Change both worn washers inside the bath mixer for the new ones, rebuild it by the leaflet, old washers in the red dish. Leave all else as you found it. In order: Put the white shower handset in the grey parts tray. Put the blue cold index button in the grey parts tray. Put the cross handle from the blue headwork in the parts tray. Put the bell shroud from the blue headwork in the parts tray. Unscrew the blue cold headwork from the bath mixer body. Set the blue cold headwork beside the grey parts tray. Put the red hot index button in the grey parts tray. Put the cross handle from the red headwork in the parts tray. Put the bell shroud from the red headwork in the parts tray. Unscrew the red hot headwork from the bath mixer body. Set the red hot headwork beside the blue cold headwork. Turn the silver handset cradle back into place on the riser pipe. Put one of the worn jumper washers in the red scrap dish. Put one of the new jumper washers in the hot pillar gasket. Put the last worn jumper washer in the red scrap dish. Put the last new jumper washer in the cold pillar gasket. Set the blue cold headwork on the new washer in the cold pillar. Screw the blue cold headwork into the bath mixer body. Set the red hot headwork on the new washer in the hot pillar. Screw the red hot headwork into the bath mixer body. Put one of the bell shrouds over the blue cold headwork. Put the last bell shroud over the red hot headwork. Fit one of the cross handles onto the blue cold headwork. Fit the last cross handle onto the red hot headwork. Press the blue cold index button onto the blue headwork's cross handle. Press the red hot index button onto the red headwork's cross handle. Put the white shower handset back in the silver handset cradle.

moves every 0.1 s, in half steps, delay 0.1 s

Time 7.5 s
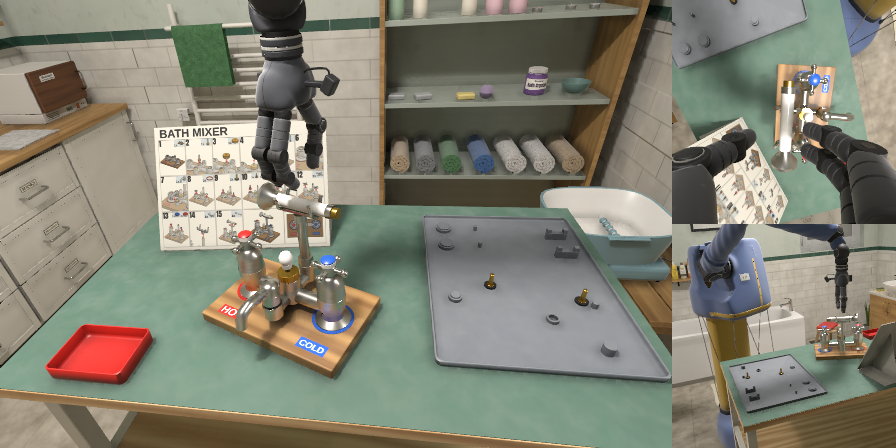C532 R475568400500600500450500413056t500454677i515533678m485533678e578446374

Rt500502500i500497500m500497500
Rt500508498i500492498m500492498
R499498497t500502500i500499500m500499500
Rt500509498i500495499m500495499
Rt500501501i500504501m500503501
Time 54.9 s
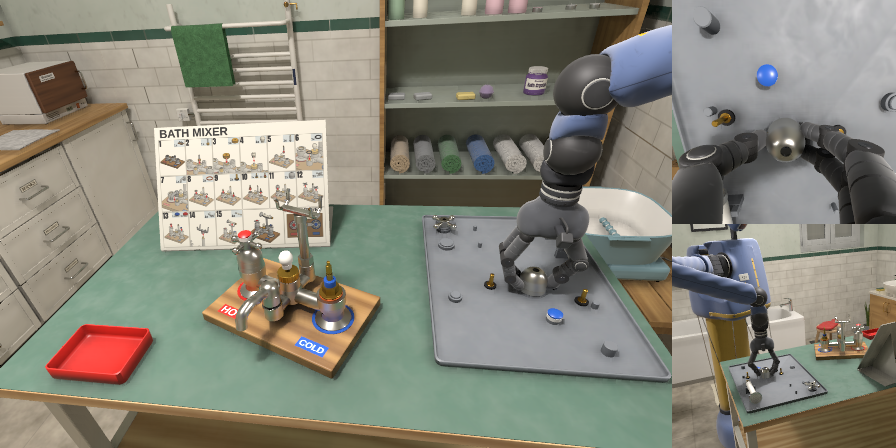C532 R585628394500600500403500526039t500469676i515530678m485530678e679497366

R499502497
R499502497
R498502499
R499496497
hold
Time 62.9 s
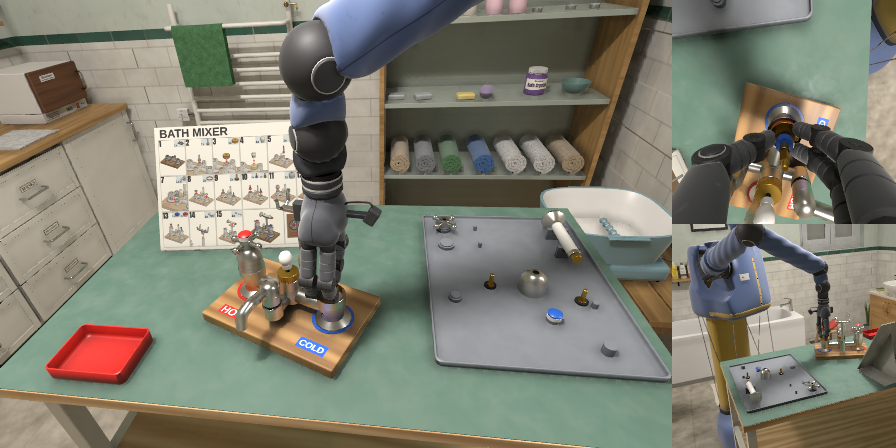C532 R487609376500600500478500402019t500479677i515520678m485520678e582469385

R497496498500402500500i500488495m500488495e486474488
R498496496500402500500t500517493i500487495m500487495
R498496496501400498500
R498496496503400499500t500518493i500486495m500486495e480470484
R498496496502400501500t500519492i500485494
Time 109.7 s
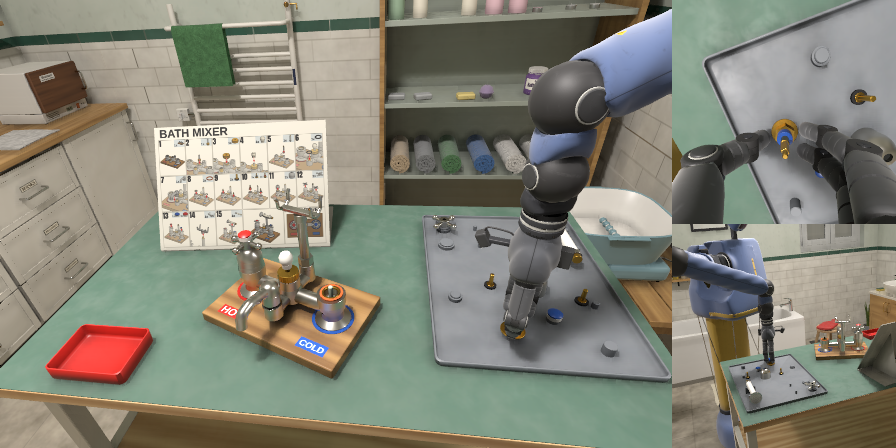C532 R565622367500600500550500587035t500471676i515528678m485528678e662490375

R464422507e477452498
R441418515e454446507
R424422518e439450514
R417428518
R413432520
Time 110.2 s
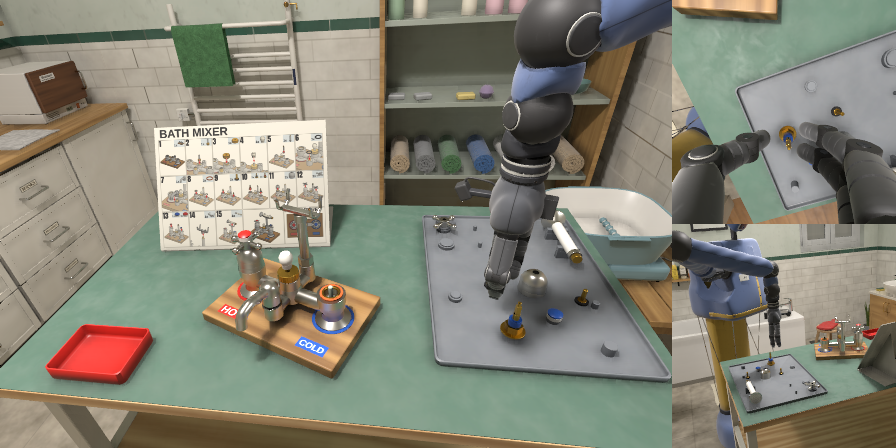C532 R553602370500600500550500587035t500471676i515529678m485528678e653476376

R412434522
R409438522e422460511
R406440523e417460508
R405444522e419466507
R405446522e415450497
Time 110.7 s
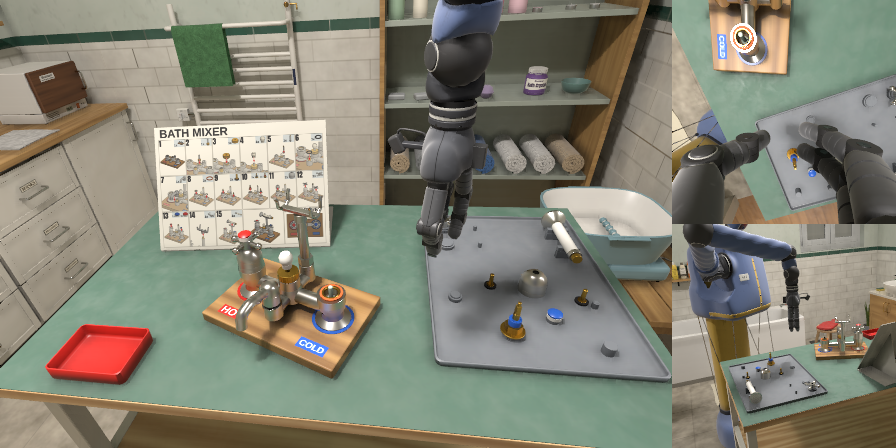C532 R529585376501600499550500587035t500471676i515529678m485528678e631464379

R404450523e408440489
R401452524e411456492
R401456524
R401462524
R400466525
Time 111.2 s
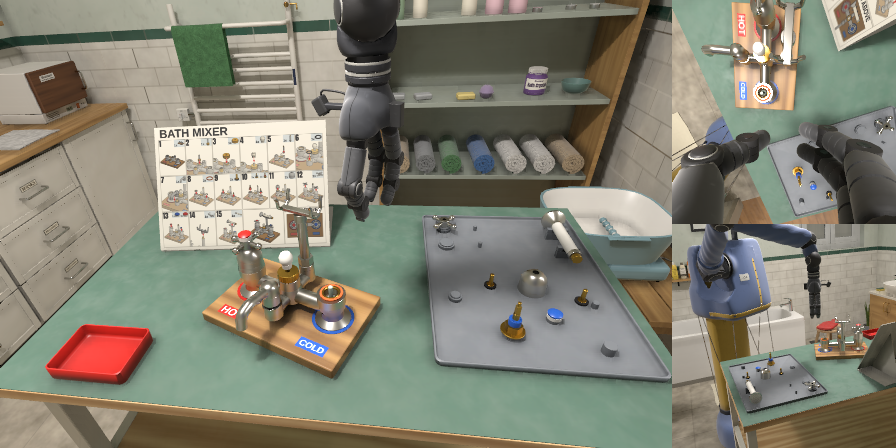C532 R502572384501600499550500587035t500471676i515529678m485528678e606452378

R397470526
R395476525
R394484524e397500487
R395496525
R398510524
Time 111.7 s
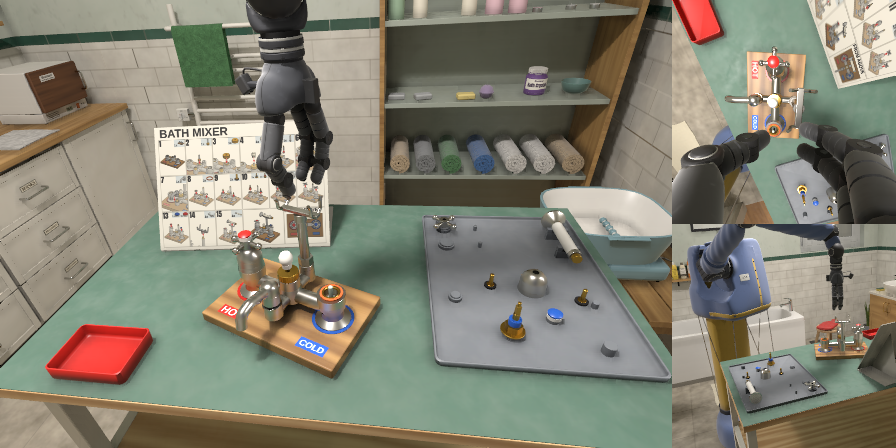C532 R474566391501600498550501587035t500471676i515529678m485528678e579450376

R404534523
R415556521
R438574515
R462580510
R483566503
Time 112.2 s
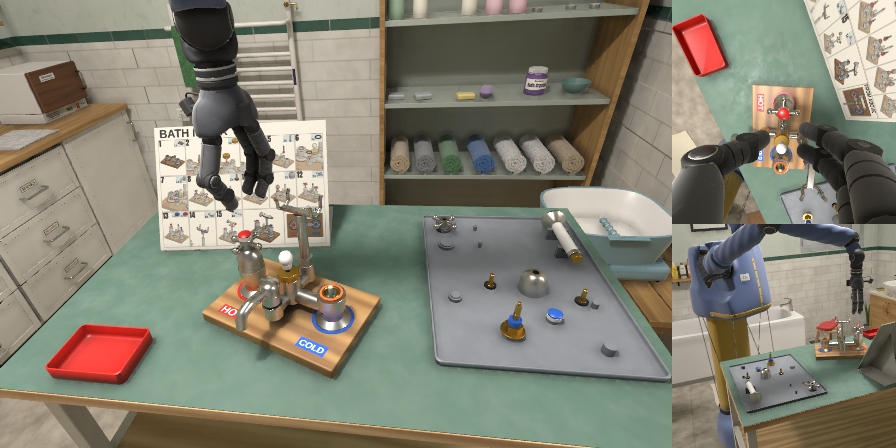C532 R451575397501600498550501587035t500471676i515529678m485528678e553460374

R494544498
R498526496
R499516497
R499508497
hold
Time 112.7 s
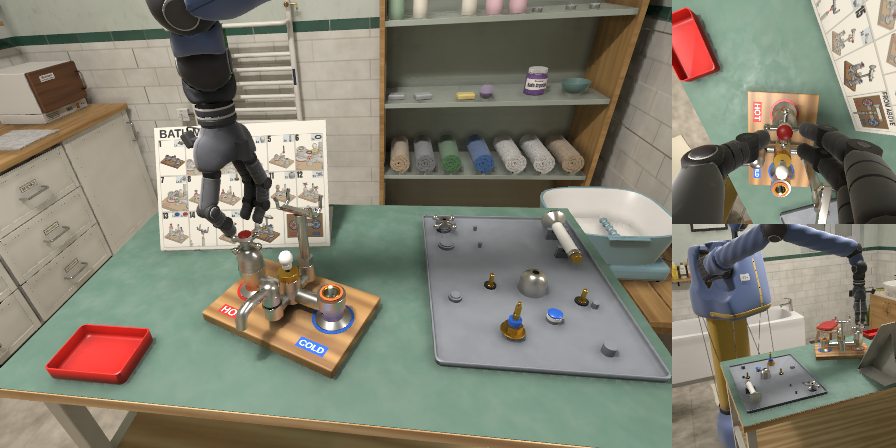C532 R447589398501600499550501587035t500471676i515529678m485528678e550467376

hold
hold
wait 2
R502498497
hold
R499496497
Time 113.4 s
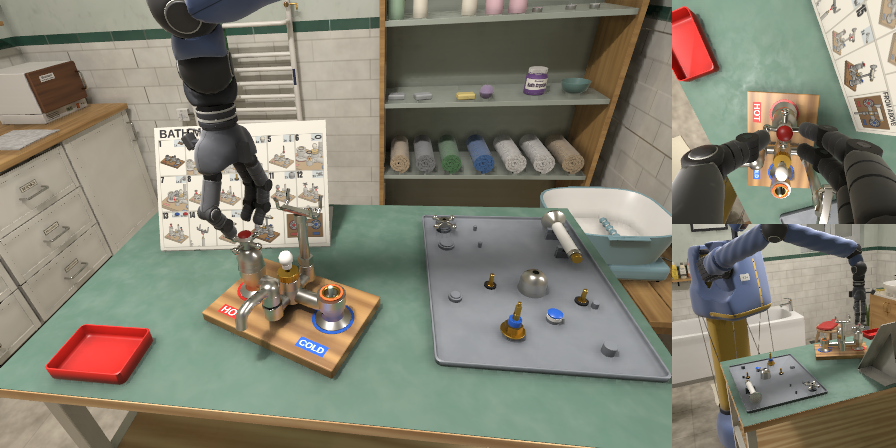C532 R448590398500600499550500587035t500471676i515529678m485528678e550468376

hold
hold
R499500497t500503501i500496500m500496500
R498504496t500502500i500498500m500497499
R498506496t500506498i500494498m500494498
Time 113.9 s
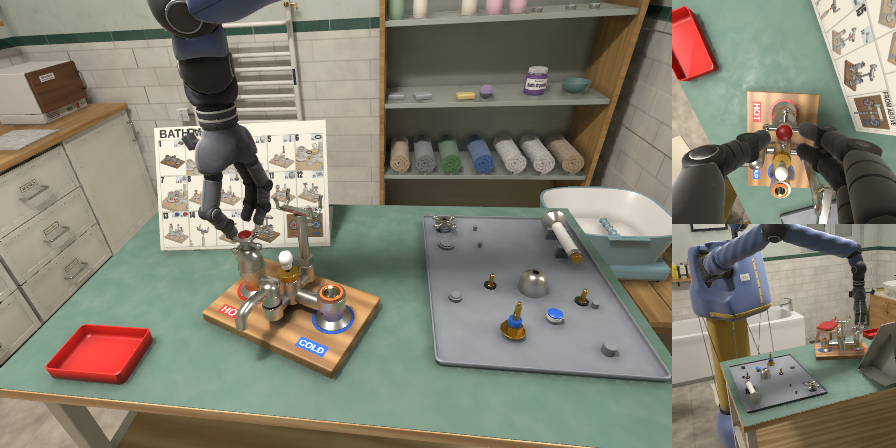C532 R448590398500600499550500587033t500472677i515527678m485527678e550468376

R498508496503500499500t500502499i500498499m500498499
R499508497t500506498i500495499m500495499
R499508497t500500501i500500501m500500501
R499508497t500504499i500497499m500497499
R499508497t500497502i500502501m500503501
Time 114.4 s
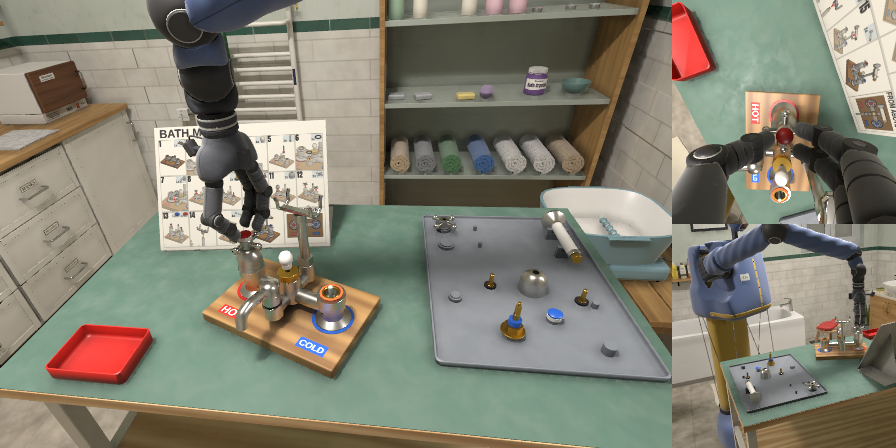C532 R448593398501600500550500587024t500477675i515523677m485522677e550469376

R499506497m500502501
R498504496
R498504496
R499504497
R499504497
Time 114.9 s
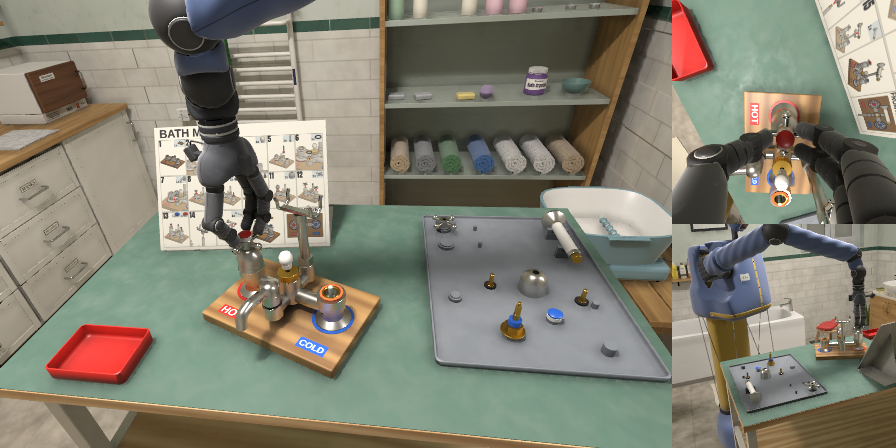C532 R447595398501600500550499587027t500474677i515524678m485524678e549470377

R499504497
R499498497
Rt500499500
hold
hold
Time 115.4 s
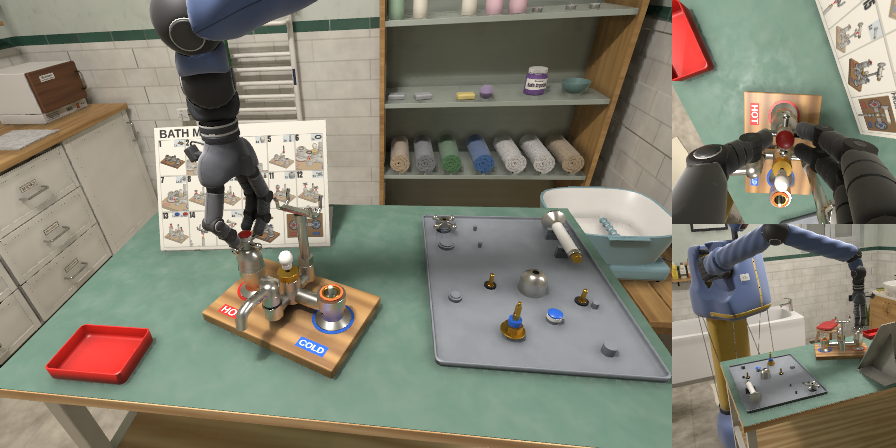C532 R447595398500600500550500587028t500474677i515524678m485524678e549471377

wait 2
Rt500501500i500499500m500498500
Rt500505500i500495500m500495500
Rm500495500
Rt500505500i500495500m500495500
Rt500505500i500495500m500495500
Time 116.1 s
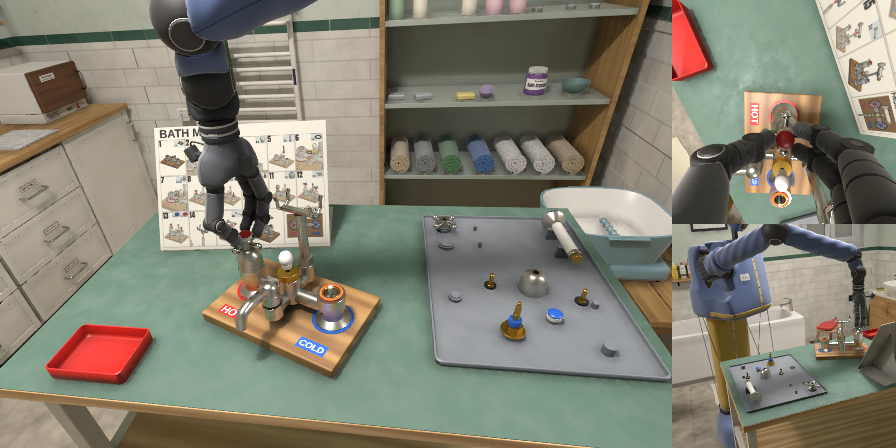C532 R447595398501600500550500587020t500478677i515520678m485520678e549471377

Rt500501500i500499500m500499500
Rt500504498i500498499m500497499
Rt500510496i500494498m500493497
Rt500515494i500490496m500489496
Rm500490496
Rm500490496
Rm500490496
hold
R499494497
R499488497
R499476497499500502500
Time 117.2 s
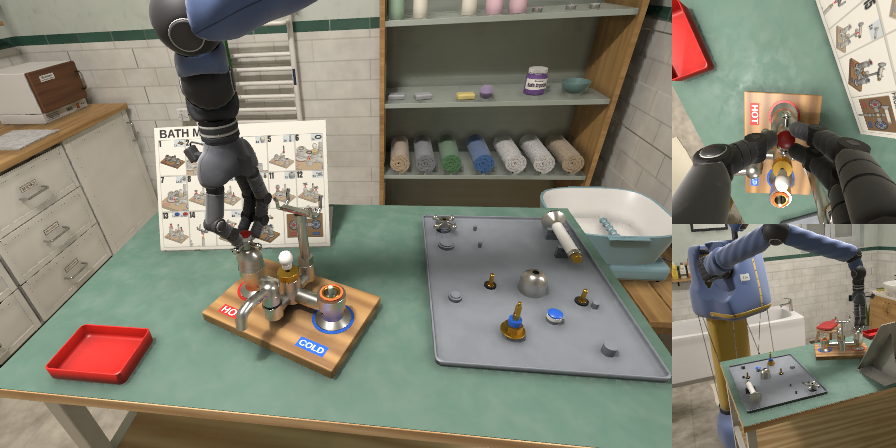C532 R447595398501600500550500587013t500481676i515516677m485517677e549471377

R499462497
R505444496500498500500
R511420495
R526408494
R547412491500498500500
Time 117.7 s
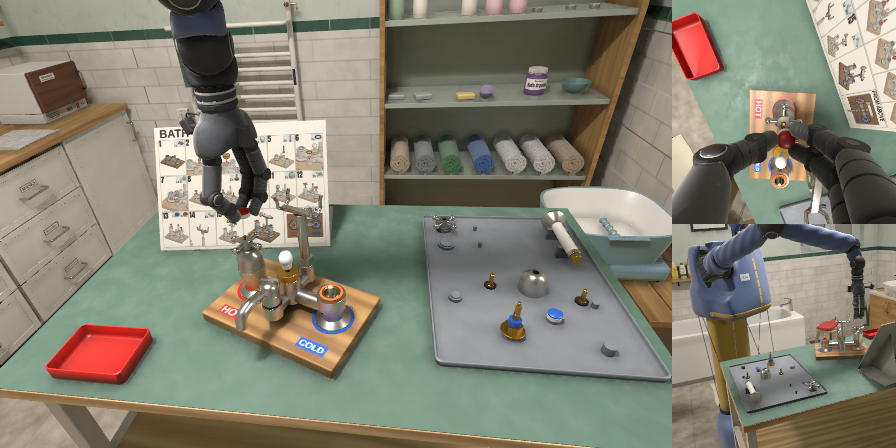C532 R449580398500600500549500587013t500481676i515516677m485517677e553463375

R572430491
R590450489498498499500
R598474488498496499500
R601496487
R601512488499496497500
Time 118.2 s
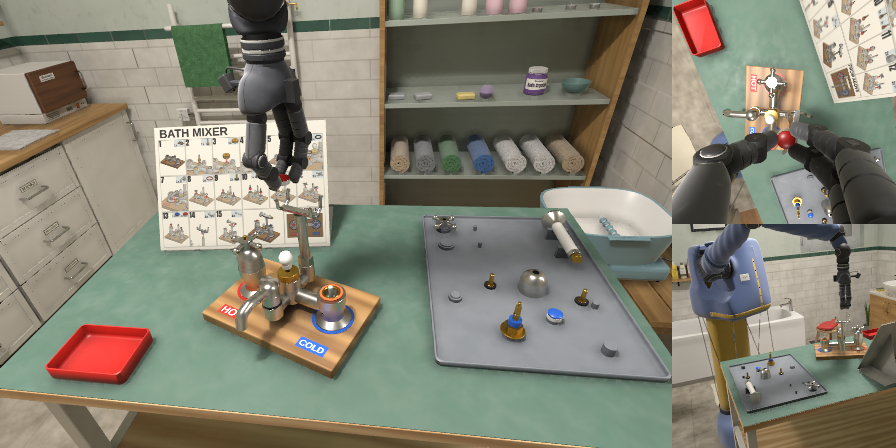C532 R469567396499600501547500588013t500481676i515516677m485517677e575452376

R600522486
R597530487498496499500e588510510
R597536487498496499500
R596540489498496499500
R593546489498496499500
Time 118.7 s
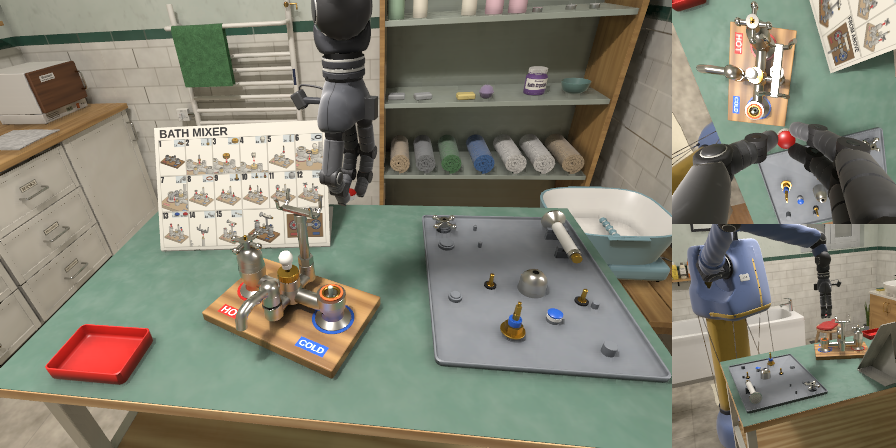C532 R497574393499600501544500590013t500481676i515516677m485517677e601453379

R590550490
R588554488499496497500
R586558489e573534504
R584560488500496500500e568536501
R580564487
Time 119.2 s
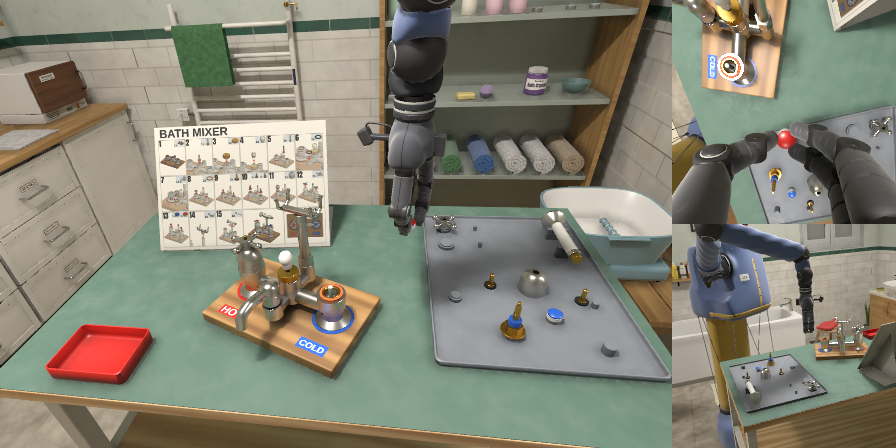C532 R524590391500600500541500591013t500481676i515516677m485517677e623461380

R577568490500498500500
R573572493
R567578491499498497500
R556578493e537546503
R545576492e531546504
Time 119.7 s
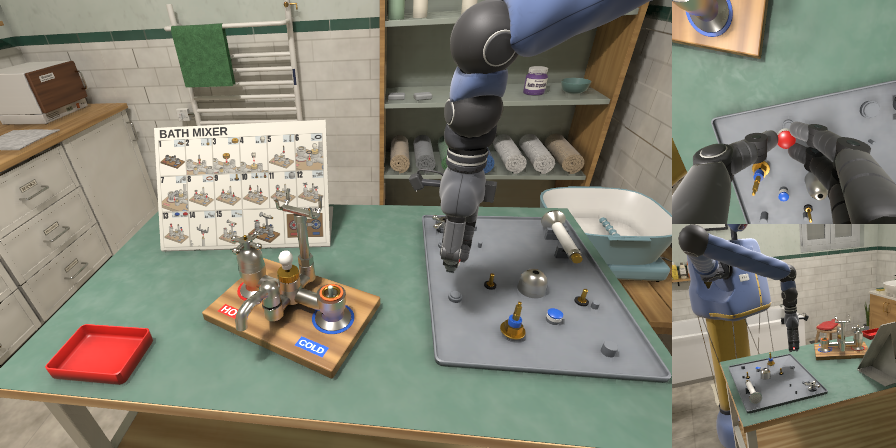C532 R544611389500600499539500592013t500481676i515516677m485517677e639473380

R529560493e530552506
R516544494e524560507
R507526497e521548505
R502516497e510526502
R499506497
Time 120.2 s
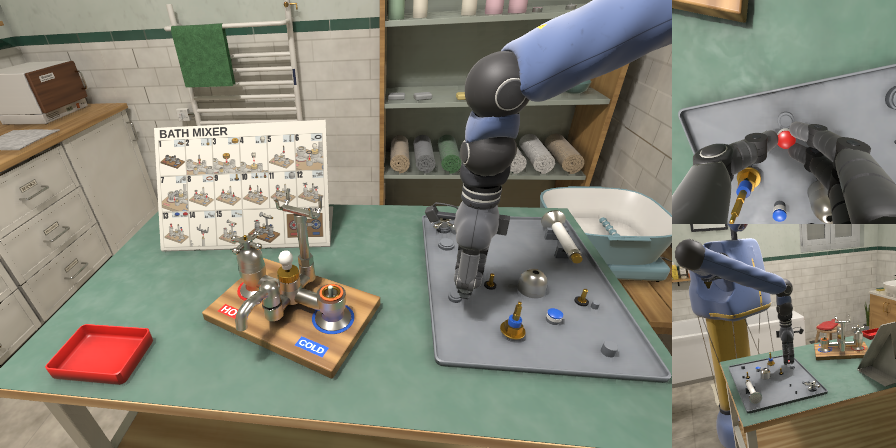C532 R550624388500600499539501592013t500481676i515516677m485517677e645486382

hold
hold
hold
R496498499
R492498502502500501500
R489498502
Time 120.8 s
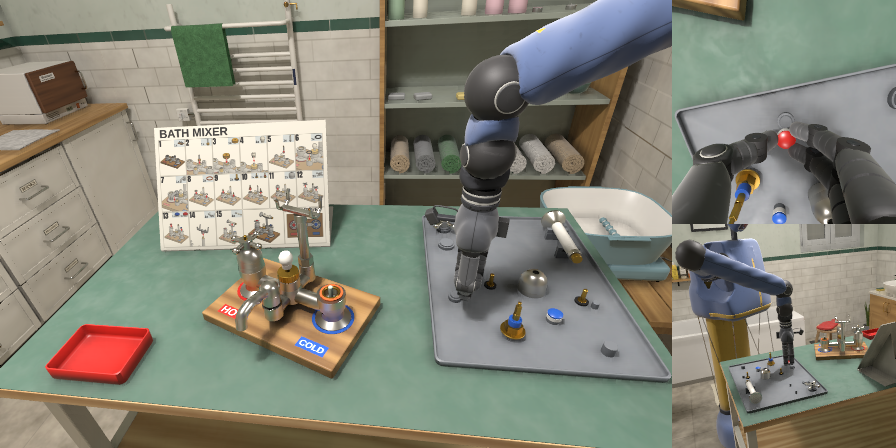C532 R550625388500600500539500592013t500481676i515516677m485517677e645487382

R487498501
R487500501
R490500500
R490502500
R490502500
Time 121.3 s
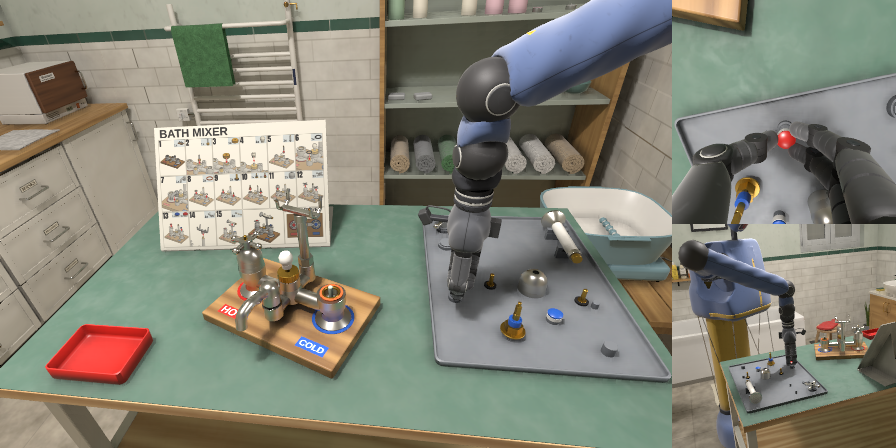C532 R547626389500600500539500592013t500481676i515516677m485517677e642487383

R493504500
R496504499
R498504499
R499504497
R499504497
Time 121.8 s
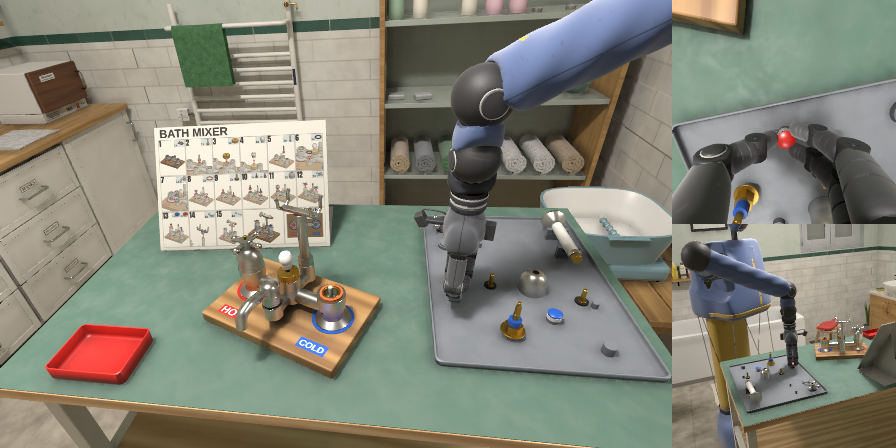C532 R546627390500600500539500592013t500481676i515516677m485517677e641489384

R499502497
R499496497
hold
hold
hold
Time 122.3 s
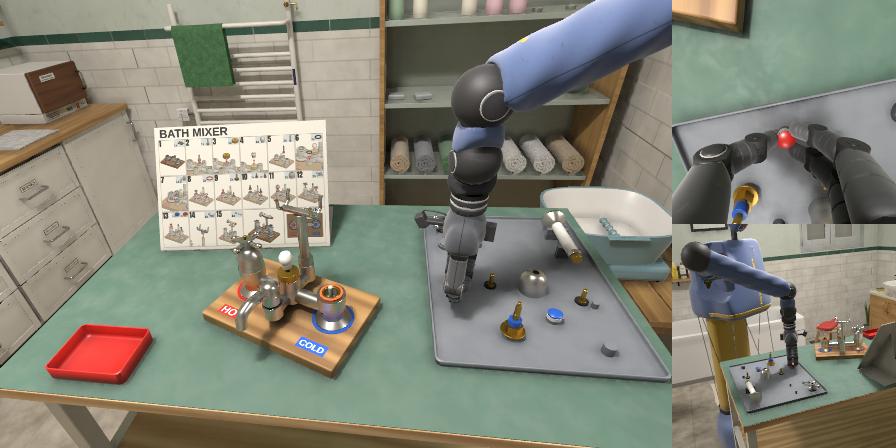C532 R546628390500600500539500592013t500481676i515516677m485516677e641489384

hold
hold
Rt500510497i500494499m500493498
Rt500503499i500498499m500498499
Rt500499500i500501500m500501500
Rt500498500i500502500m500502500
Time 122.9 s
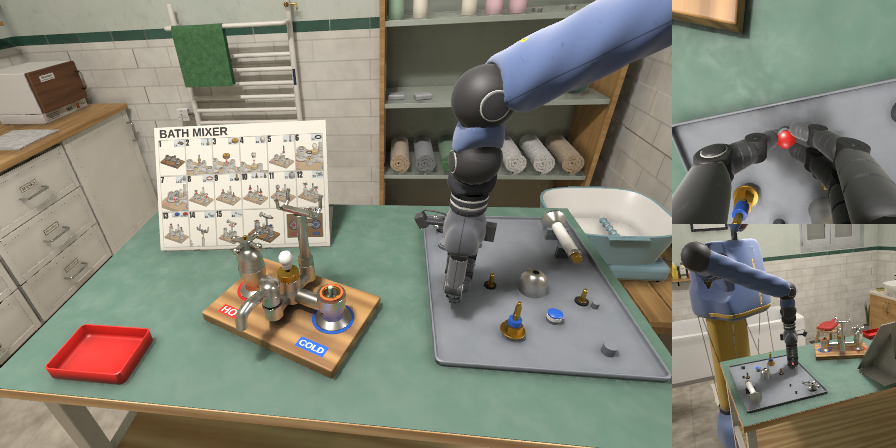C532 R546628390500600500539500592014t500481676i515517677m485517678e641489384

Rt500497500i500503500m500503500
Rt500496500i500504500m500504500
Ri500504500m500504500
Rm500503500
Rt500499500i500503500m500502500
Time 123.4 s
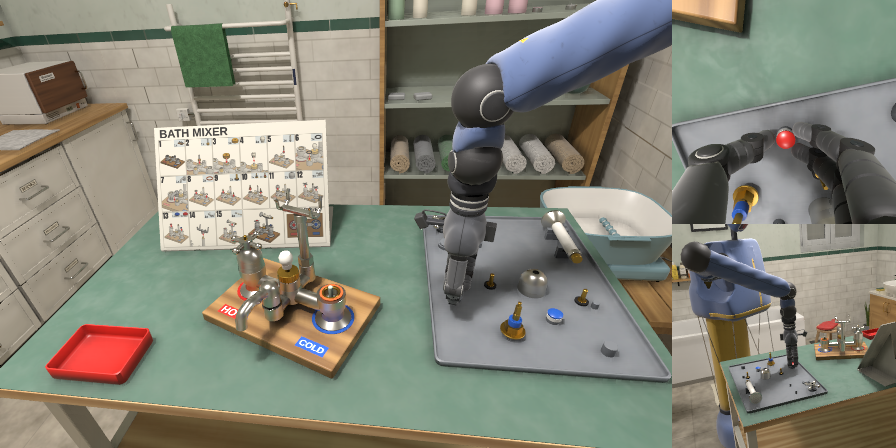C532 R546628390500600500539500592023t500476676i515521677m485521678e641489384

Rt500499500m500502500
R498492496
R495474494t500499500
R486452485498504499500
R467438467498518499500
R447438451500534500500
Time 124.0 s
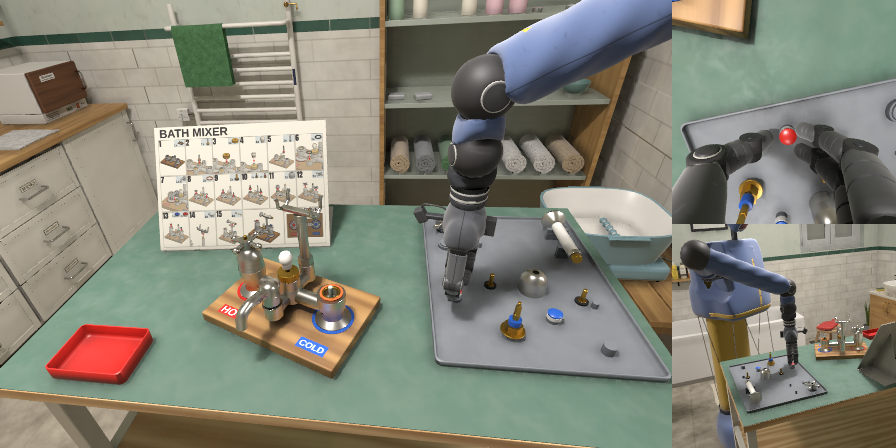C532 R544623389500600500540500592027t500474676i515524677m485524678e641486383

R431442445500550500500e445472508
R424446447500562500500
R419450451498568499500
R419454456498572499500
R419456463500574500500e428486509
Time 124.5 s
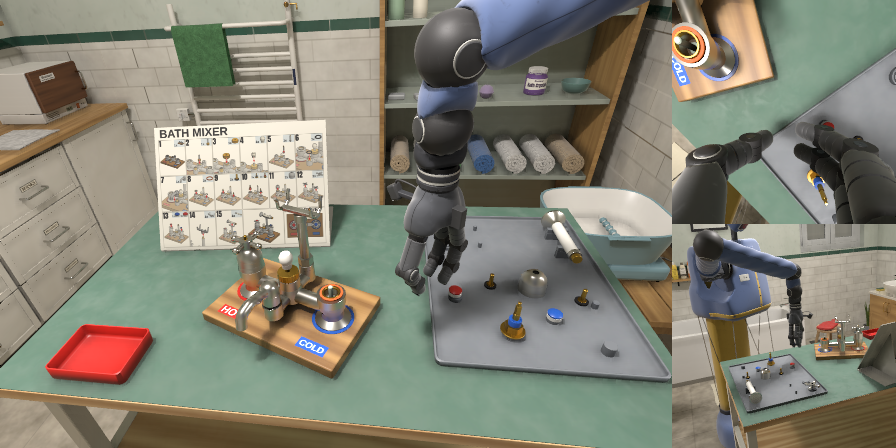C532 R527608376500600500578500562028t500474676i515524677m485524678e625479386

R420460469499574502500e431486505
R418462477499572502500
R417462483500572500500e426470498
R416464491500572500500e419458490
R415464497500572500500e425474492
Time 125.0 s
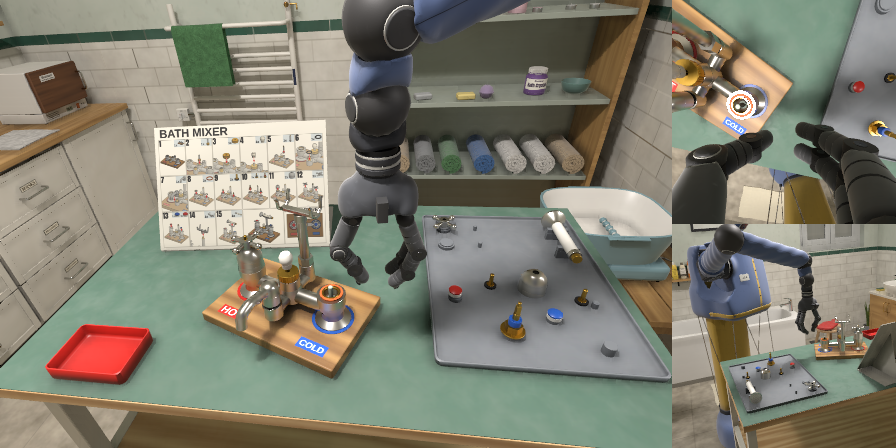C532 R504598369500600500600500497028t500474676i515524677m485524678e604473386

R414468504499574502500e432498496
R414470511501574503500e433498495
R412470522502572501500e425476485
R409472529502570501500e422480482
R409476539502570501500e425502489
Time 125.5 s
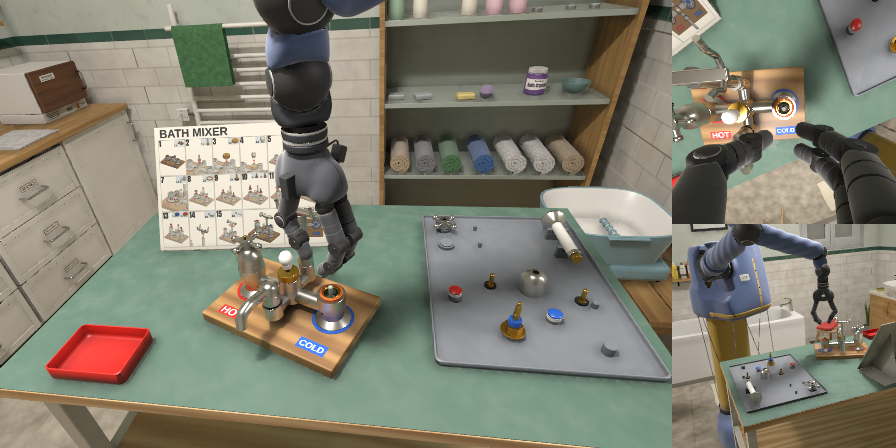C532 R483590371500600499579499439028t500474676i515524677m485524678e583466384

R411480548500566500500e424496484
R416484558502554501500e421488477
R421490562503540502500e428502481
R432500563502522501500e433518488
R445510559
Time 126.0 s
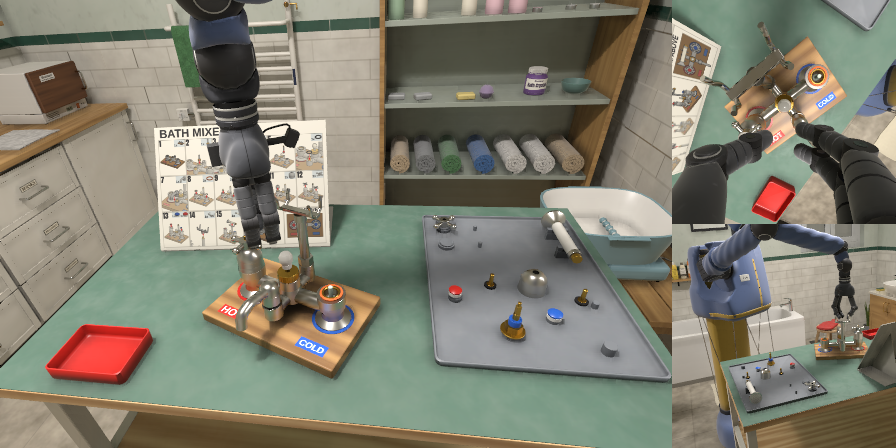C532 R457585386501600499529499404028t500474676i515524677m485524678e561464378

R462516544
R480518525
R493514510503500502500
R497510501
hold
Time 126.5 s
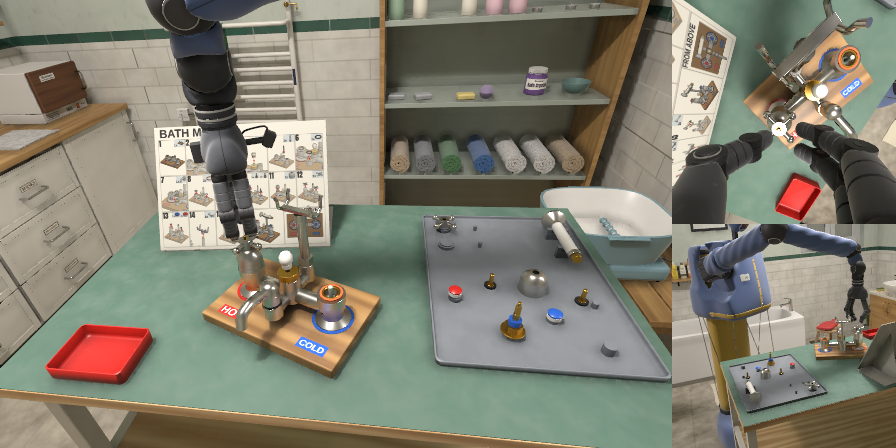C532 R448590397501600499526499403028t500474676i515524677m485524678e551469377

R499500497
hold
hold
R501518496500498500500t500494500i500506500m500506500
R502536497t500489500i500511500m500511500
R501540498500498500500
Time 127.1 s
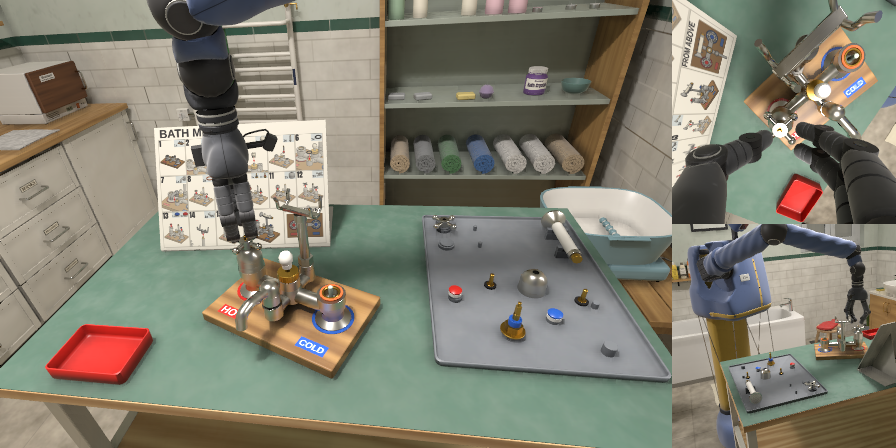C532 R448592397500600500526500403030t500473676i515525677m485525678e551471378

R500530500
R499518497
R501510496
R501504496
hold
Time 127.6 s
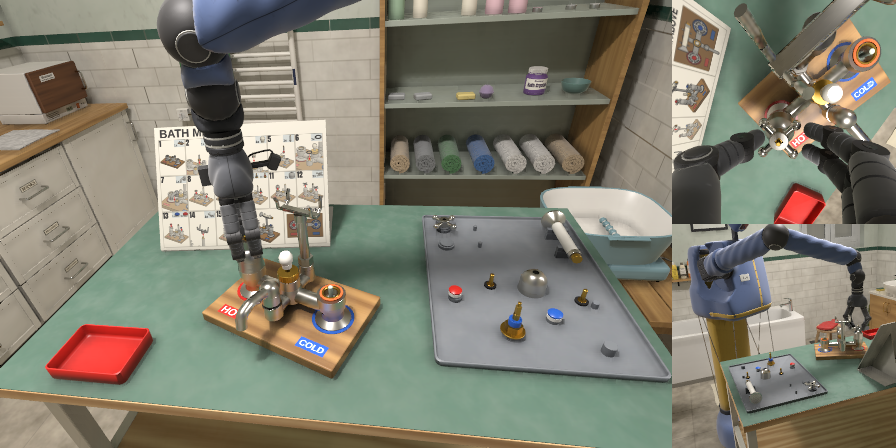C532 R448600397500600499527499404049t500463677i515535677m485535678e551476379

hold
Rt500504500i500497500m500496500
Rt500512500i500489500m500489500
Rt500512500m500489500
Rt500511500i500489500m500489500
Rt500502499i500500499m500500499
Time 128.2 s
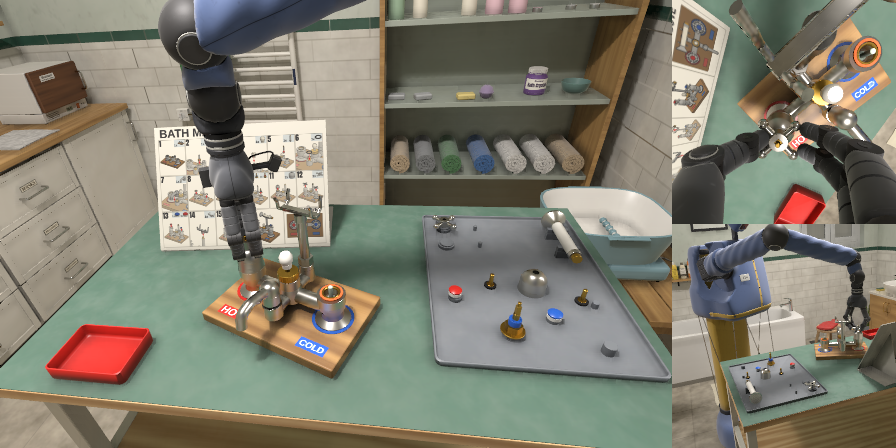C532 R448600397500600499527499404036t500470677i515529678m485528678e551476379

Rt500505497i500497498m500497498
Rt500510496i500494498m500495498
Ri500493498m500494498
R499496494t500510497i500492498m500493498
R499490494
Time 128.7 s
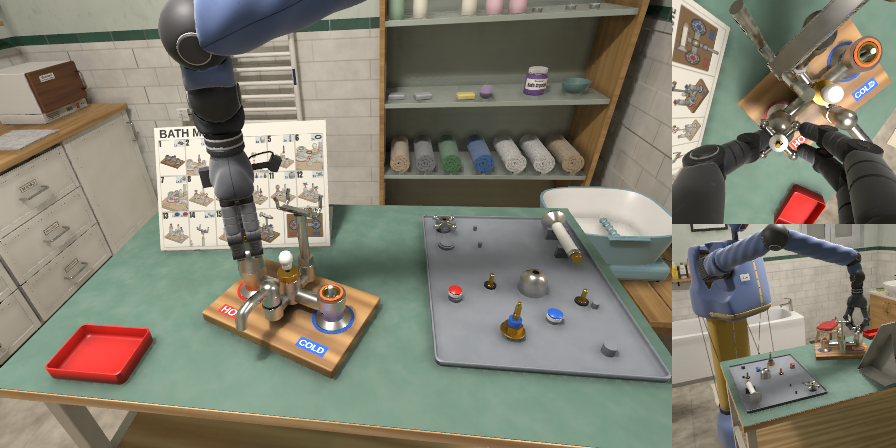C532 R448600397500600499527499404035t500471676i515529678m485528678e551476379

R501486496503500499500
R499482497
R498482496
R498482496
R499482497
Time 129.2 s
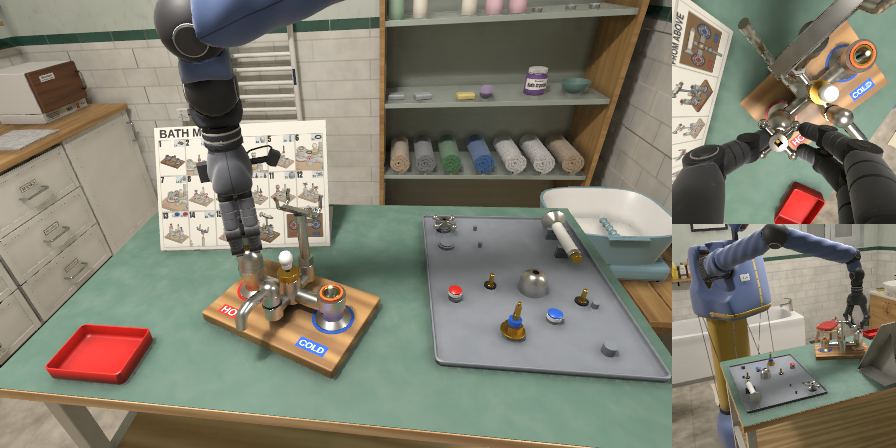C532 R448597397500600501527500404034t500471676i515528678m485528678e551474379

R499478497
R499470497e497484493
R502448497e504470491
R507422500e510460490
R523408506500504500500e526454491
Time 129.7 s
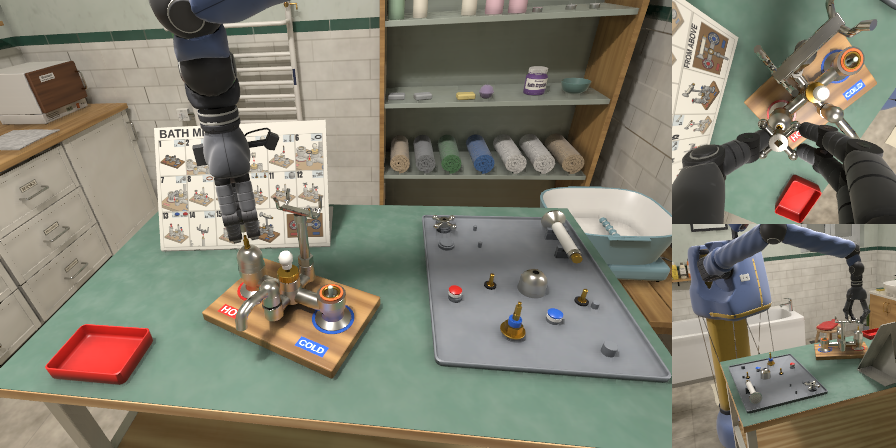C532 R449588397500600501527501404034t500471676i515528678m485528678e552469377

R541406511498508499500e541454494
R564422520498510499500e555444492
R583442528498510499500e566442492
R595468532500510500500e578466503
R598488534500510500500e583492514
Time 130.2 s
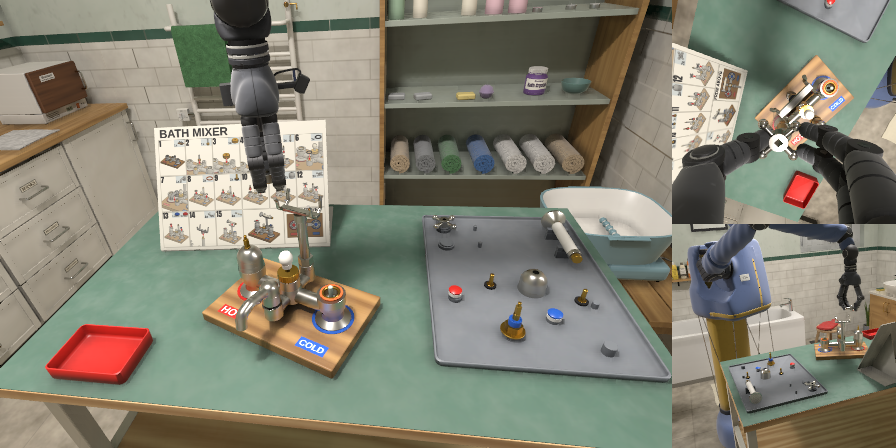C532 R463569402500600500520500402034t500471676i515528678m485528678e567453375

R600508535498512499500e582508518
R600518535498512499500e580516519
R596528533499512497500e578522518
R595532532501514498500e575524515
R593540531501514498500e575530515
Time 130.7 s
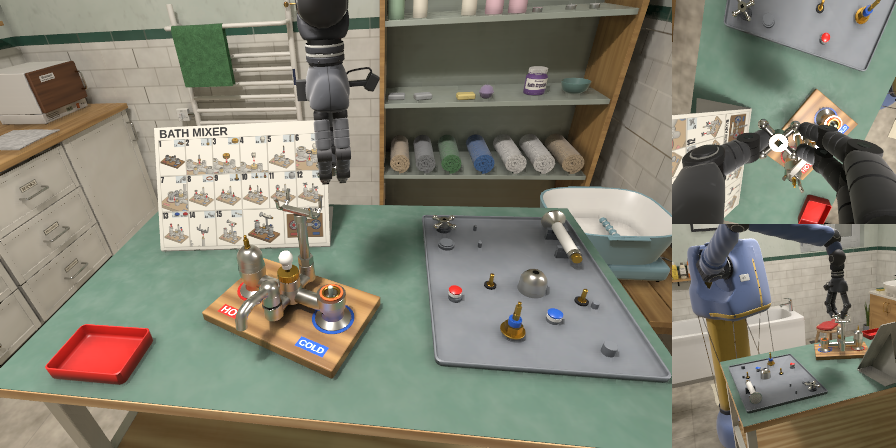C532 R490572412500600500510500400034t500471676i515528678m485528678e591454379

R592544529500512500500
R589550530500512500500e572552519
R586552530501512498500
R583558528501512498500
R581560527500512500500
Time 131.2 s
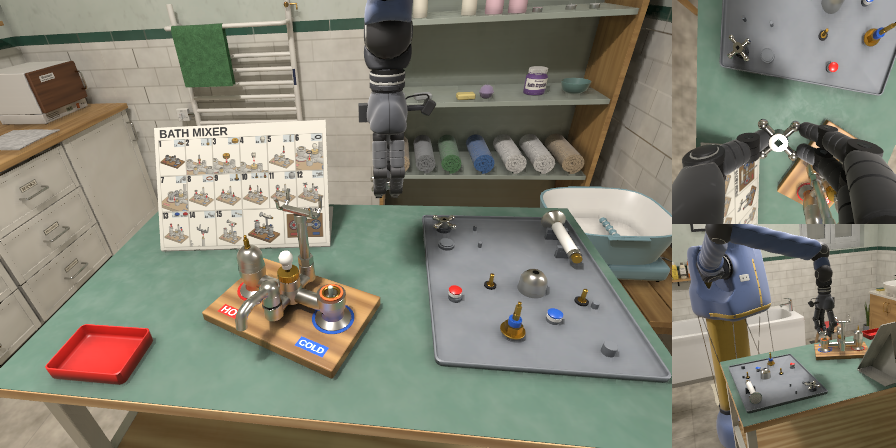C532 R517587422500600500497500400034t500471676i515528678m485528678e612464382

R579564526500510500500
R577566526501510498500e547542506
R571572525501508498500e540542506
R566576521500506500500e539554507
R556578517e538566509
